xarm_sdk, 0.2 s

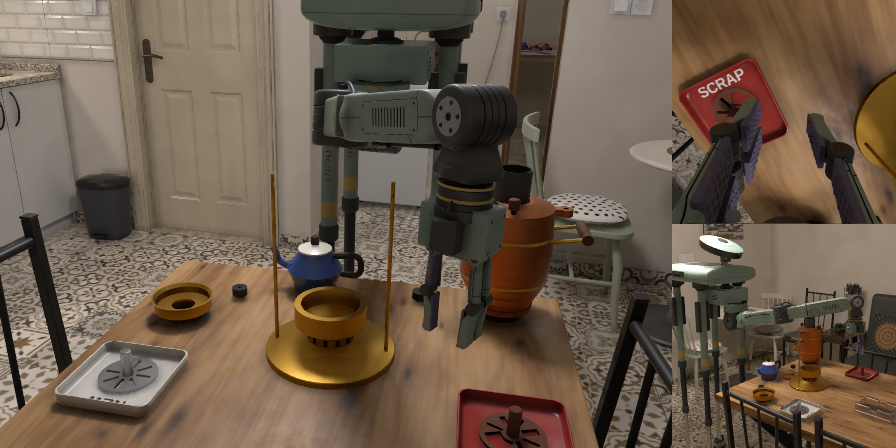R 878 205 161, 6 -2 -100, -40 -91 0, 40. Base. Camera 1523 216 522, -91 -22 -35, -23 97 1
arm.set_servo_cartesian([878.3, 205.1, 160.5, -179.8, -3.6, -23.8])
arm.set_gripper_position(281)
base.move(0.0, 0.0, 0.0)

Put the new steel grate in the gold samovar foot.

arm.set_servo_cartesian([877.9, 151.5, 176.5, -180.2, -3.2, -23.8])
base.move(-0.2, -0.1, 0.0)
